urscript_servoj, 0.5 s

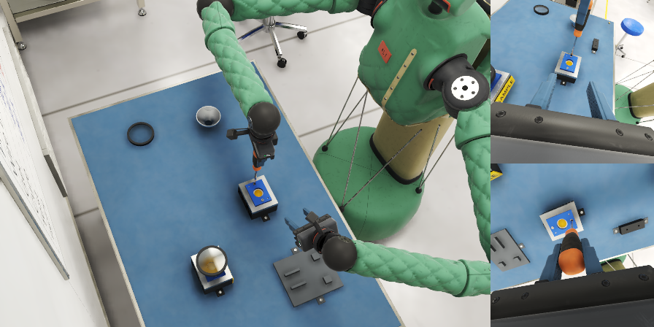R joints 93 20 -81 101 -86 99 -85, 709 97 230, 0 0 -100, -22 -97 0, 29. L joints 62 68 -50 107 130 -72 123, 714 321 246, 0 -83 -55, -100 0 0, 50. Torso joints 580. Base. Camera 1253 829 1766, -28 -41 -87, -87 49 5
servoj([1.6226, 0.3411, -1.4159, 1.7581, -1.5002, 1.7278, -1.4909]) # right
rq_move(188) # right
servoj([1.0770, 1.1823, -0.8795, 1.8598, 2.2622, -1.2585, 2.1423]) # left
rq_move(140) # left
set_torso([0.580])
set_base([0.000, 0.000, 0.0000])

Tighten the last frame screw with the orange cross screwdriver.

servoj([1.6526, 0.3388, -1.4532, 1.7531, -1.4763, 1.6993, -0.3682]) # right
rq_move(255) # right
servoj([1.0796, 1.1816, -0.8787, 1.8593, 2.2627, -1.2605, 2.1449]) # left
set_torso([0.578])
set_base([0.000, 0.000, 0.0001])
